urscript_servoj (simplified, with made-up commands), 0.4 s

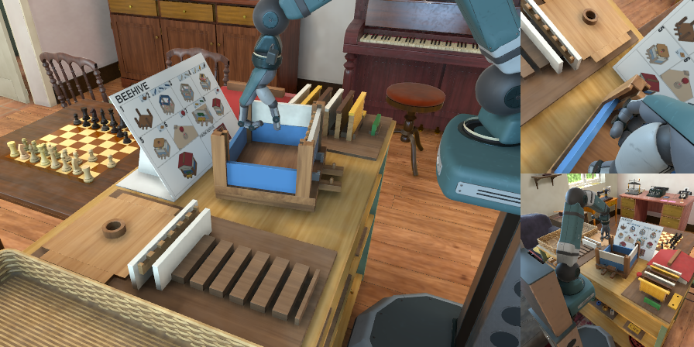R joints -20 26 96 53 12, 517 191 217, -52 -6 -85, 84 13 -52, 21, tips 15 37 124, 23 71 96, 5 74 102. Torso joints 634. Base. Camera 192 964 611, 35 -77 -53, -91 -42 0
servoj([-0.3508, 0.4456, 1.6773, 0.9183, 0.2082])
rq_move(200)
set_thumb([0.015, 0.037, 0.124])
set_index([0.023, 0.071, 0.096])
set_middle([0.005, 0.074, 0.102])
set_torso([0.634])
set_base([0.000, 0.000, 0.0000])

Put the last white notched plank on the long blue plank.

servoj([-0.4594, 0.6706, 1.4013, 0.9585, 0.3550])
rq_move(199)
set_thumb([0.015, 0.037, 0.125])
set_base([0.000, 0.000, 0.0001])
